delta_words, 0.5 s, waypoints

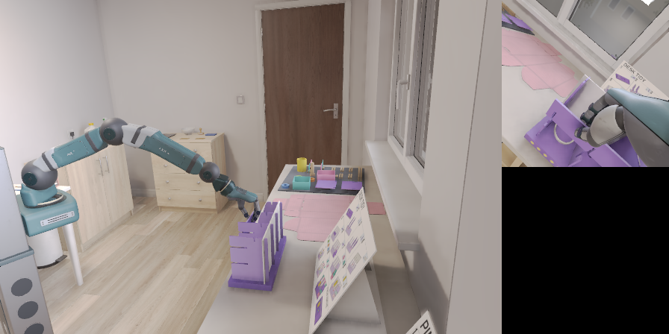R -26 541 1196, 13 99 7, 98 -12 -15, 0, tips 15 38 124, 21 53 125, 4 51 125. Base. Camera 669, -1 28 96, 100 5 0

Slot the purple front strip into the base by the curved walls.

R left 1 down 11 near 1 tipaway 0t500514495i499492496m501493496 B500500500
